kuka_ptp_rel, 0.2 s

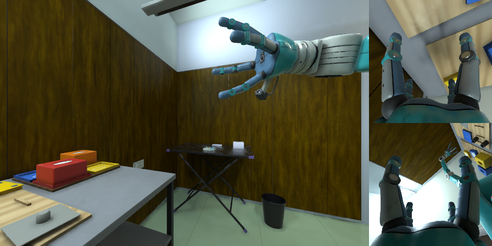R joints 75 69 -56 107 -6 36 14, 449 -79 371, 1 100 0, -100 1 -1, 126, tips 0 -73 123, 73 0 124, 0 72 124, -72 0 123. L joints 50 109 -80 53 -54 76 -136, 249 805 123, 2 0 -100, 1 -100 0, 126, tips 0 73 123, 73 0 124, 0 -73 123, -73 0 124. Torso joints 378. Base. Head 0 0. Camera 165 0 242, 100 0 0, 0 -100 0

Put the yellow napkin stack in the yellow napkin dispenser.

R: PTP_REL {A1 0.09, A2 0.01, A3 -0.03, A4 0.13, A5 -0.03, A6 -0.14, A7 0.06}
L: PTP_REL {A1 -0.01, A2 -0.21, A3 0.00, A4 -0.45, A5 0.07, A6 0.12, A7 -0.23}
SET_base({forward -15.7, left -0.9, turn_left 1.81})
